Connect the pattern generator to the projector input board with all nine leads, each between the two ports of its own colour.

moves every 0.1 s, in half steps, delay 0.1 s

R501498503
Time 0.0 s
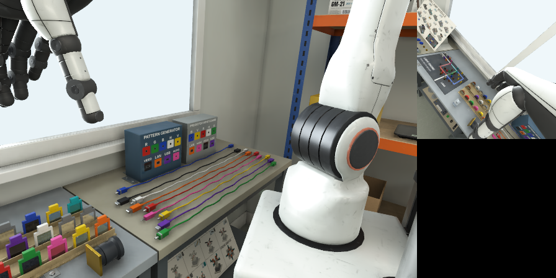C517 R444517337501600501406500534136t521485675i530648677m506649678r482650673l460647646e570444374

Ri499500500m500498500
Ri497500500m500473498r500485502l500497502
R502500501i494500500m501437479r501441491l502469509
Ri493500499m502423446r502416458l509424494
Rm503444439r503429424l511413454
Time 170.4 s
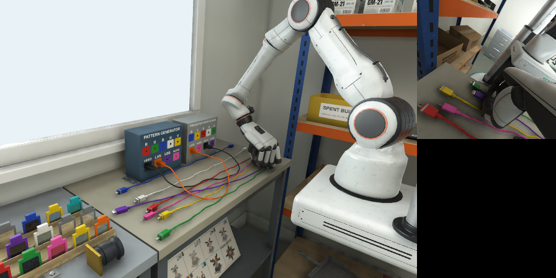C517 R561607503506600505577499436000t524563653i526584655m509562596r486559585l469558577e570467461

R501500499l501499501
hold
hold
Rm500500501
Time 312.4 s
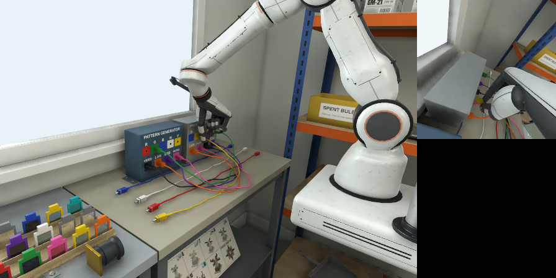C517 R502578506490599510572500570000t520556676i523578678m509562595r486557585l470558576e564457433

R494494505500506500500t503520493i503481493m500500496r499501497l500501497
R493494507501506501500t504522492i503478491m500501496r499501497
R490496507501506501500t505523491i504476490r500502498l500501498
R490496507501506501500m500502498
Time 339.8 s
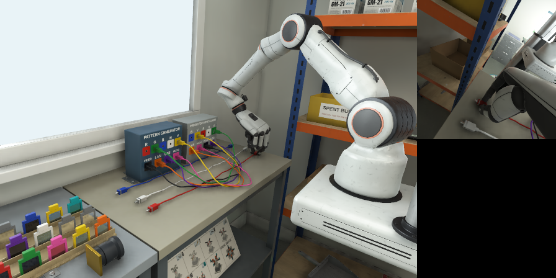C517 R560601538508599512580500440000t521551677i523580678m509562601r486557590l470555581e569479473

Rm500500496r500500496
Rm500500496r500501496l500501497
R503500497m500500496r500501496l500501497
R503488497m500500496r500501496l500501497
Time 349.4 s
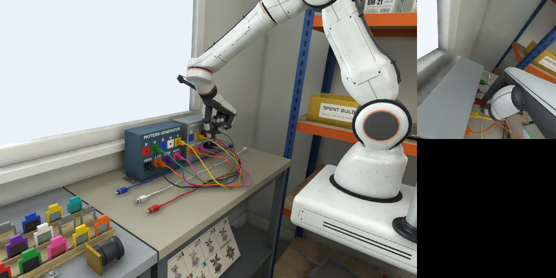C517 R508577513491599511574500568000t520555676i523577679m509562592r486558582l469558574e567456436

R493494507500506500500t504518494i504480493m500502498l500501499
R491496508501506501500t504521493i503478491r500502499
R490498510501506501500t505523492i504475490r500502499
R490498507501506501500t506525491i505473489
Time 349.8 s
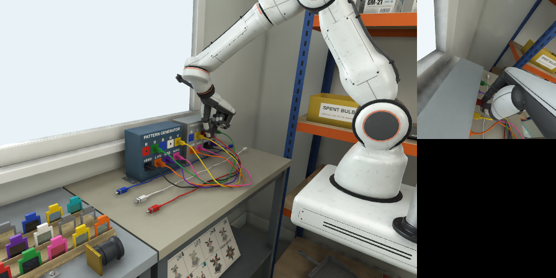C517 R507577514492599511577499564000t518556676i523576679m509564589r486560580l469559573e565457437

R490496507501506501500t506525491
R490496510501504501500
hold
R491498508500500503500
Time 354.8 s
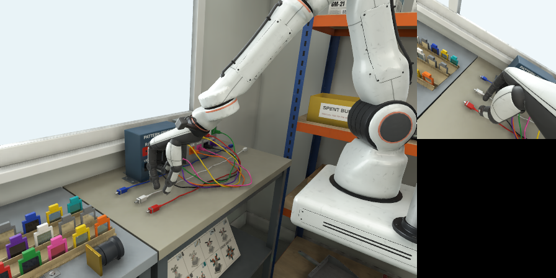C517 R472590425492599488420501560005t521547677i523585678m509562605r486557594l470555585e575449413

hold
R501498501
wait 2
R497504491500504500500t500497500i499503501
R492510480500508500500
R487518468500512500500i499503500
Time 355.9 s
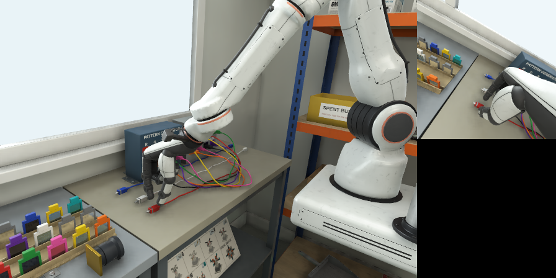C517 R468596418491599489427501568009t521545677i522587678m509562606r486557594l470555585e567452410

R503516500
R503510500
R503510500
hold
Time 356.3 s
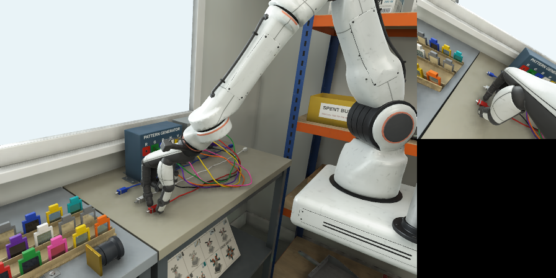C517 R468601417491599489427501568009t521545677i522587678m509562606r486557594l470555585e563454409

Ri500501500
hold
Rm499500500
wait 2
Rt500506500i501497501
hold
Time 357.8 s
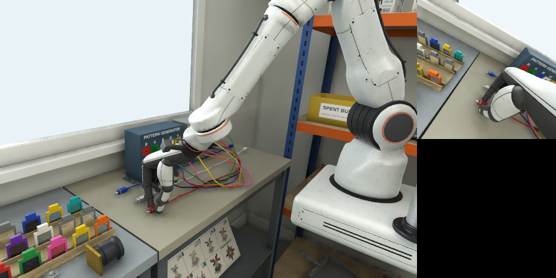C517 R468601417491599489427501568000t521550677i523580678m508562604r486557593l470555584e563454409

Rm500500496r500500496l501501496
Rm500500496r500500496l501501496
Rm500500496r500501496
Rm500500496r500501496l500501497
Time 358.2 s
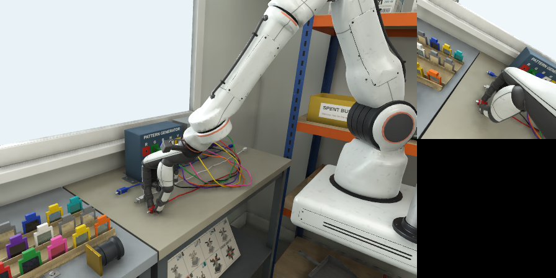C517 R468601417491599489427501568000t521551676i525580678m509562598r486557587l470557578e563454409

Rm500500496r500501496l500501497
R501494501m500500496r499501496l500501497
R501480501m500500496r499501497l500501497
R503462503501504501500t503522493i501479492m500501496r499501497
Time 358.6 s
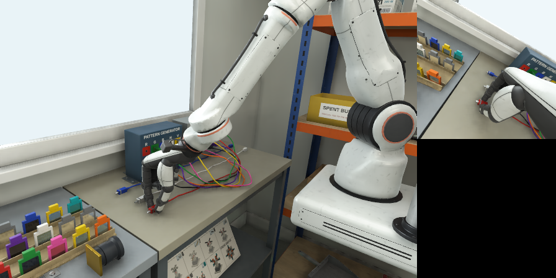C517 R468601417491599489427501568000t521552676i525580678m509563593r486558582l470558574e564454409

R503450506501508501500t503515496i500486495r500502498l500501498
R505450509500514500500t503513497i500488496m500501498l500501499
R507458513499524501500t504515495i502485495r500502499
R507466516500530500500t504518494i503483494r499502499
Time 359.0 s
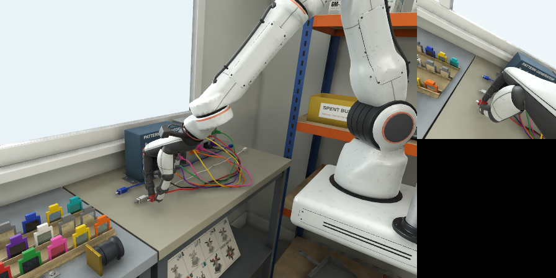C517 R468592418490599490431500573000t520551677i523581678m509564589r486560580l469559572e570451409

R508468517500534500500t504521493i503480493
R508464517500536500500t504523492i504478491
R508464520500536500500t504525491i504475490
R508466520500536500500
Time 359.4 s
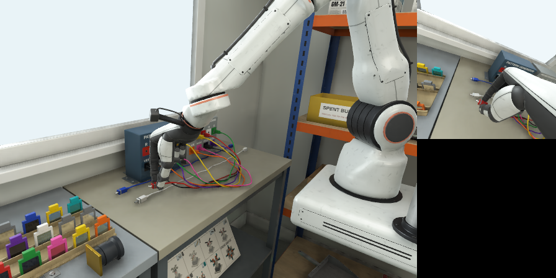C517 R470583423486599493455500589000t521552677i524580678m509564589r485561579l469560572e574449408

R508466520499536499500i503476490
R506466519500536500500
R506472519501536499500
R508476520501538499500
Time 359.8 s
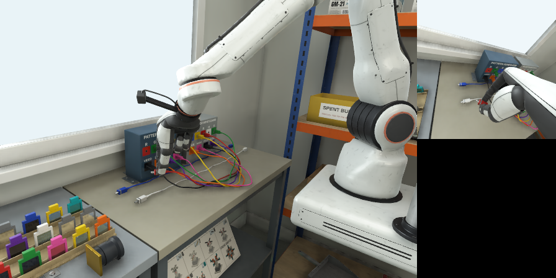C517 R471576427484599497481500598000t521552677i523580678m509564589r485561579l469560572e573450408

R506480521500536500500
R508482523500536500500
R506486524500536500500
R505492523500536500500
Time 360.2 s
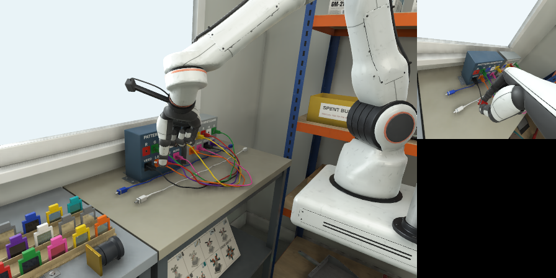C517 R472572431484599501506500600000t521552677i523580678m509564589r485561579l469560572e571451408

R508494523500538500500
R508498523501536499500
R506502524501536499500
R508506526500536500500
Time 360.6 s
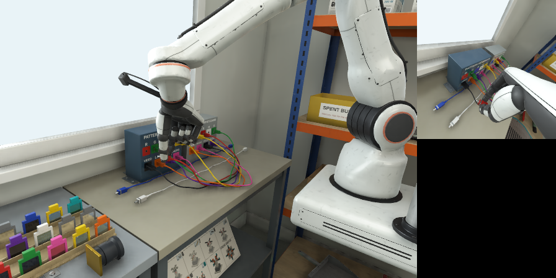C517 R473571436485599506533500594000t521552677i523580678m509564589r485561579l469560572e565453408

R508506526500536500500
R499508531500534500500
R484510539500532500500
R469514546500526500500
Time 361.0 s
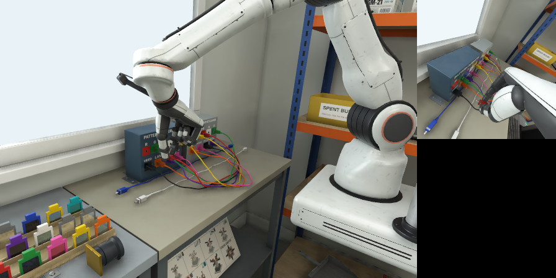C517 R474572443487599510558499582000t521552677i523580678m509564589r485561579l469560572e557458410

R457514548501514501500
R459512541501506501500
R469508529
R484504515
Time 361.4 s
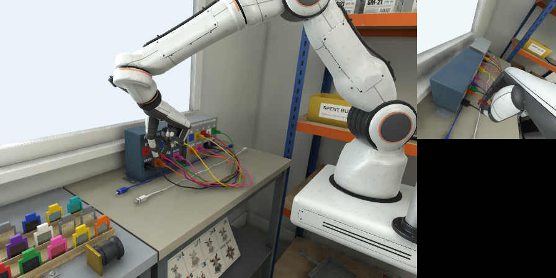C517 R465576453489599512569499573000t521552677i523580678m509564589r485561579l469560572e545467414

hold
R500496500t503522492i504479491
Rt502514496i502486495
Rt502511497i502489497
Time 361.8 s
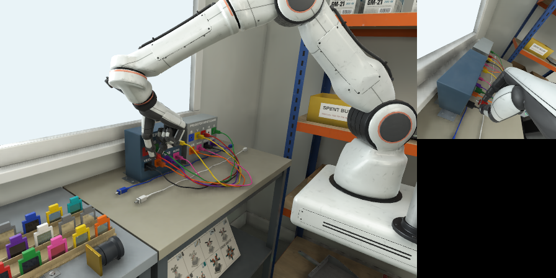C517 R463577454488599512568499573000t521551677i523580678m509564589r485561579l469560572e544468415

Ri502489496
Ri502488496
R504498499
hold
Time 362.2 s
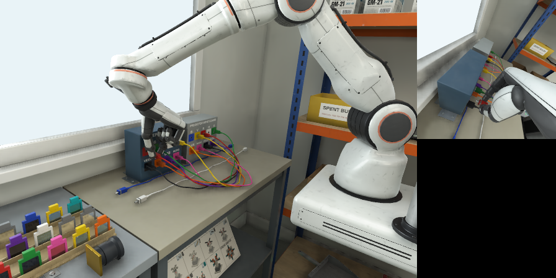C517 R463577454488599512568499573000t521551677i523581678m509564589r485561579l469560572e545468415

hold
hold
R493496507
R485496514
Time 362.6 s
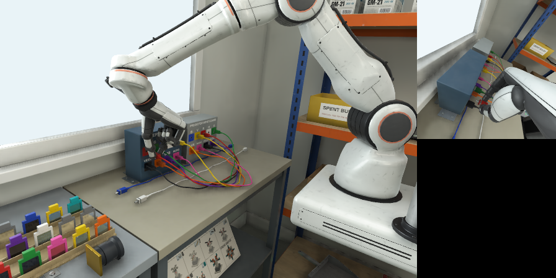C517 R463576454488599512568499573000t521551677i523581678m509564589r485561579l469560572e545468415

R485496514
R487496512
R491498511
R494498508
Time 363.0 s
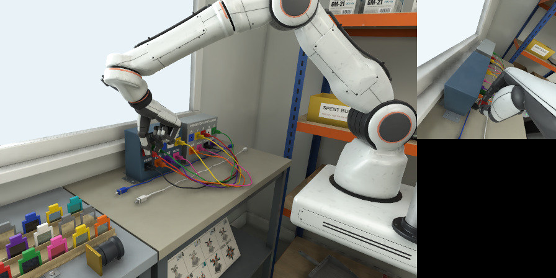C517 R459576457488599512568499573000t521551677i523581678m509564589r485561579l469560572e542471416

R496498507
R494496505
hold
R500498503t503514496i502486495
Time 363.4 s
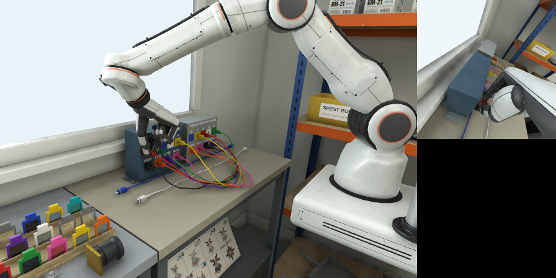C517 R458576458488599512568499573000t520551677i523581678m509564589r485561579l469560572e541472416

Rt503517495i503483494
Rt503519494i503481493
Rt504521493i504478492
Rt505523492i505476491
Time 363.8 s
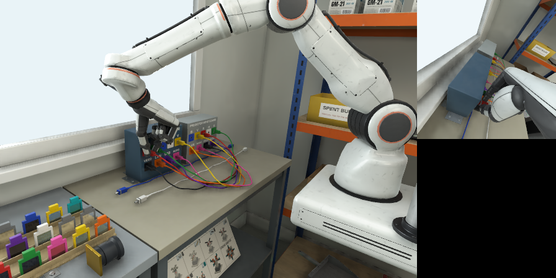C517 R458576458488599512568499573000t519552677i523581678m509564589r485561579l469560572e541472416

Rt505524491i505475490
R499498501500502503500
R496496501500506503500i502474489
R496496501503506503500
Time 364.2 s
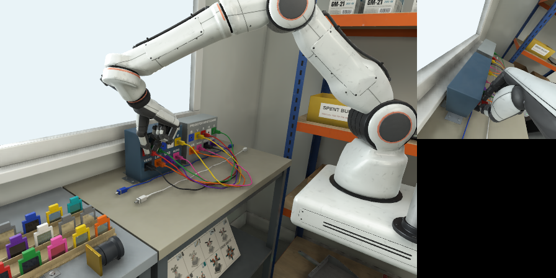C517 R458576458488599512570500572000t520553676i526582679m509564589r485561579l469560572e541472416

R494498503503504503500
R496496504501504504500
R494496505501504504500t506522492i502474489
hold
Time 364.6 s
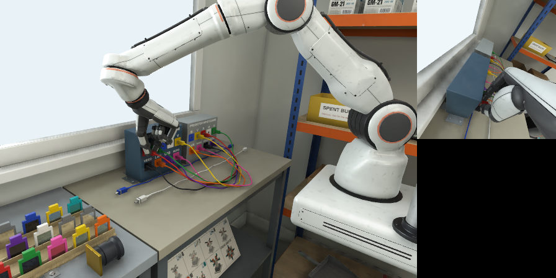C517 R458576459487598514573500568000t519554676i525582679m509564589r485561579l469560572e540473416

hold
hold
R500498503t506517495i503481493
R501498501t502506499i501493498
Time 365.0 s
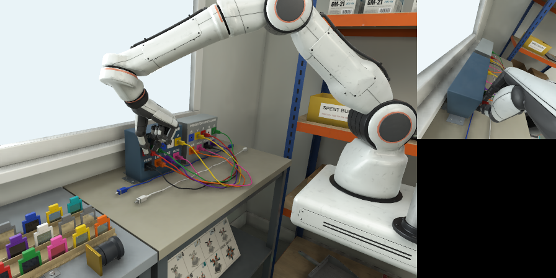C517 R457576459487598514573500568000t518553676i522582678m509564589r485561579l469560572e540473417

Rt500499500i500501500
R501498499500500500500t500499500i500501500
R509500492497498497500t501499500i500502500
R519504485496496496500t501498500i500502500
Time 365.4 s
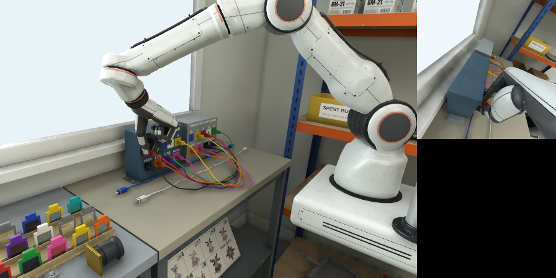C517 R457576458487598514573500568002t518551676i522584679m509564589r485561579l469560572e540473416

R525506482496498496500t500496499i499504499
R522506485496498496500
R513502491t501498500i499502500m500498504r500498503l501498503
Rt502499501m500499506r500498505l500498505
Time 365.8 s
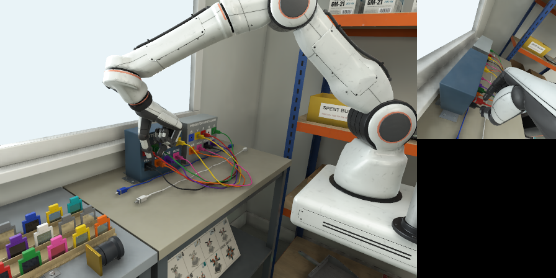C517 R461578455490599511571500570007t518547675i522587678m509564589r485561579l469560572e542471416

R503498500t503499501i500499500m500499511r501495507l500497508
Rm500500509r501498508l500498507
Rt502503500i501496500m500500511r500499510l502498508
Rt501505500i501495500
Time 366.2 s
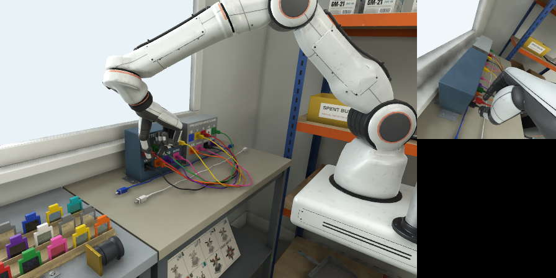C517 R462578455490599511571500570006t521547677i522587678m509562601r486557590l469556582e542471416

Ri500495500
Rt500504500i500494500r500500501
Rt500504500i500495500
Rt500504500i501494500
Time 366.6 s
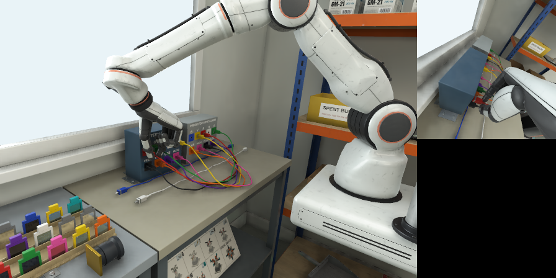C517 R462578455490599511571500570000t522552676i523581679m509562606r486557594l470555585e542471416

Rt500504500i500498499
Rt500503499i501494498m500500499r500500499l500500499
Rt501513496i502485495m500500496r500501496l500501497
Rt502520493i504478492m500499495r500500496l501500496
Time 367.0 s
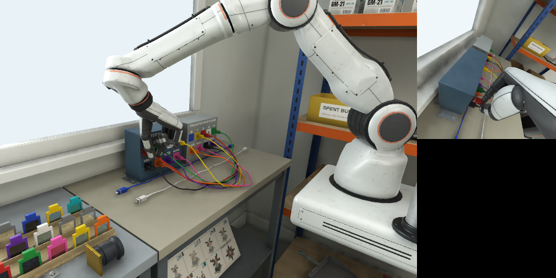C517 R462578455490599511571500570000t521554677i523578678m509562605r486557593l470555585e542471416

Rt503522492i504476491m500500495r500500496l501501496
Rt502519493i503480492m500500495r500500496l501501496
Rt503521492i504479491m500500495r500500496l501501496
Rt503523491i505476490m500500496r500501496l501501497
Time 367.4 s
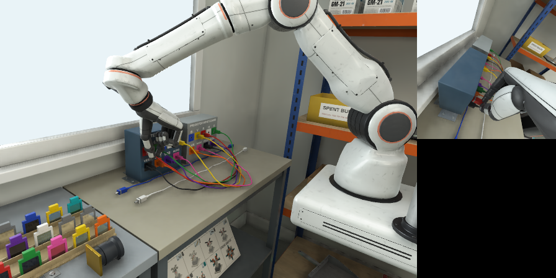C517 R462578455490599511572500570000t521555676i523576678m509562598r486557588l470557579e542471416

Rt503524491i505475490m500500496r500501496l500501497
Rt502524491m500500496r500501496l500501497
R486490508i491477489m500500496r499501496l500501497
R480488511501500501500i489483492m500501496r499501497l500501497
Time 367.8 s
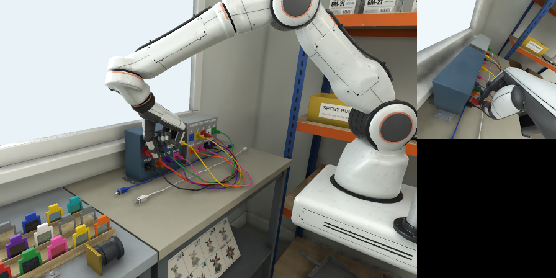C517 R463578454490599511572500569000t520565673i536566676m509562593r486558583l470558575e542471415

R494496505499506499500t506512496r499502498
R498494504500506500500t513513496i503484493m500502498r500502498l500501498
R501494501501504501500r500502499
Ri503484492m500501499r500502499
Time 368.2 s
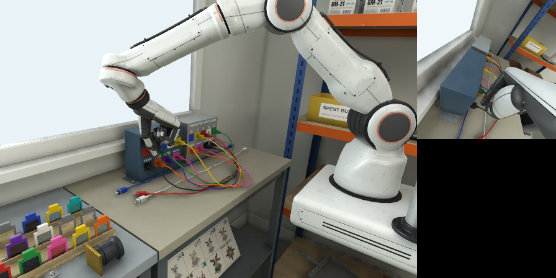C517 R460577456491599511575499567000t510566672i525567675m509564589r486560580l469559572e540473416

R503498500i503484493
R501498501500502500500i502485493r499501499
R498496507497506500500t510505498i500493497m500501497r499501497l499501498
R495494510496508501500t509497501i500501500m500501496l499501497
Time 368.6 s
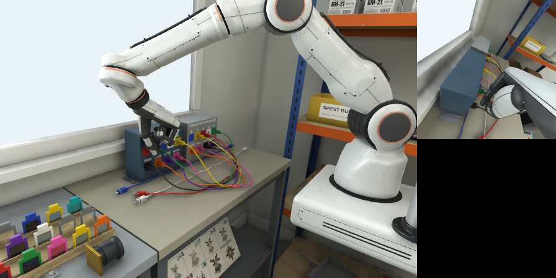C517 R460577456491599511576500565000t511567672i526566675m509564588r485561579l469560571e539473417

R494496508499508501500t509492503i500506503m500501498r500502498l500501499
R496498504500508500500t508492503i499507503m500499504r501499503l501499503
R500498503m500498507r501498505l502498505
R503498503t507494502m500498507r500497506l502497505
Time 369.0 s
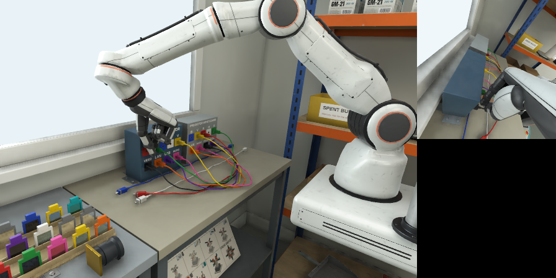C517 R459576457492599510579500561000t512563672i527567677m509564588r486561579l468560572e538475418

Rt507496502i500506502m500499505r500498505l501498504
Ri501506502m500499504l501499503
Rt507495501i502507502
R504498499t506491502i501511503m500499504r500499503l501500502
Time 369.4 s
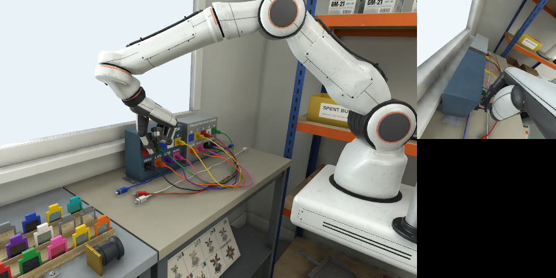C517 R459576457492599510579500561000t512563672i527567677m509562595r486559585l469557577e538476418

R507498496t505485503i499518504m500500507r499501505l501498504
R510498490499494501500t505483502i499524504m500500508r499500505l501497505
R512498483500488500500t502489501i498519502m500500506r499501504l501498504
R514496476500482500500t502496501i498509500r500500503
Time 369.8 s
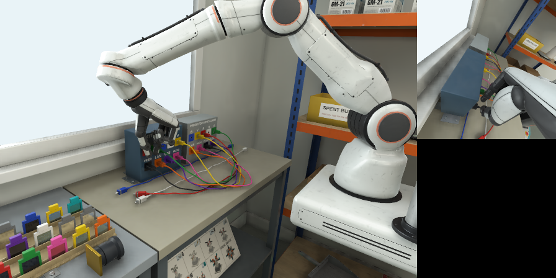C517 R460576455491599510577501564007t517546674i527586680m509562604r486559591l470554582e540473417

R515498469500476500500i498501499r500499502l500501502
R518502467501472501500t502501501i498498499r500499502
R515508467500468500500t502501501i498498499l500501502
R511512471500466500500t501501500i498499499r500499501
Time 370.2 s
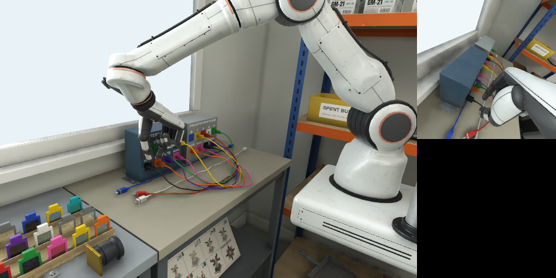C517 R463577449489599508564501577008t519545676i524587679m509562605r486558593l470555584e545468414

R507516475500466500500t501501500
R504518477500468500500t501501500
R502520479500468500500
R502522479500466500500
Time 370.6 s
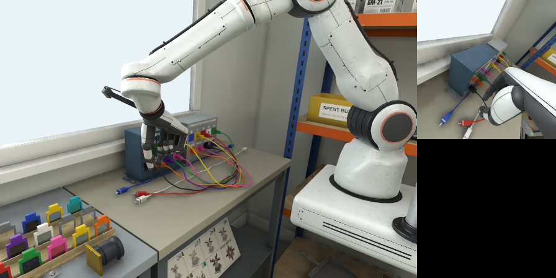C517 R463581443488599505542501591006t520546676i523586679m509562605r486557594l470556585e550463410

R504520480499466501500t500501500i499500500
R504520480499466501500
R502520482500468500500
R502516485501474501500
